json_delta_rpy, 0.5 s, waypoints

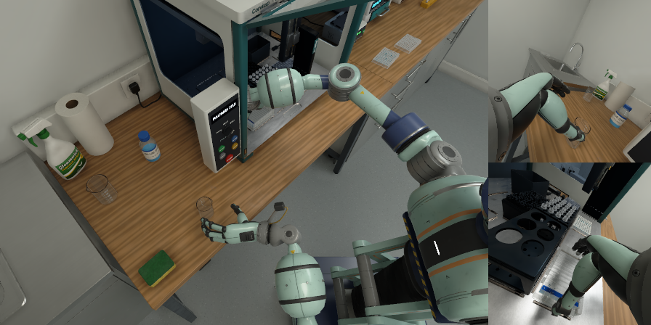R 520 -612 927, 7 -10 -99, -70 -71 2, 96, tips 15 -20 118, 21 115 119, 4 113 123, -13 114 117. L 640 -141 997, 58 -69 -43, -81 -56 -19, 88, tips 15 5 124, 21 -98 126, 4 -98 126, -12 -99 122. Camera 558 215 1826, 1 -55 -84, -100 -1 -1

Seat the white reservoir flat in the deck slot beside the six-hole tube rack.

{"right": {"position": {"x": 0.6, "y": 0.7, "z": -0.1}, "rotation": {"roll": 0.0, "pitch": 0.3, "yaw": -0.3}, "thumb": {"thumb_x": -1.6, "thumb_y": 16.5, "thumb_z": 5.0}, "index": {"index_x": 0.1, "index_y": -4.7, "index_z": 2.0}, "middle": {"middle_x": 0.6, "middle_y": -13.3, "middle_z": 2.6}, "ring": {"ring_x": 0.2, "ring_y": -3.6, "ring_z": 1.3}}, "left": {"position": {"x": 0.8, "y": -0.7, "z": -0.2}, "thumb": {"thumb_x": 0.1, "thumb_y": -0.1, "thumb_z": 0.0}, "index": {"index_x": 0.0, "index_y": -0.1, "index_z": 0.0}, "middle": {"middle_x": 0.0, "middle_y": -0.2, "middle_z": 0.0}, "ring": {"ring_x": 0.0, "ring_y": -0.2, "ring_z": 0.0}}}
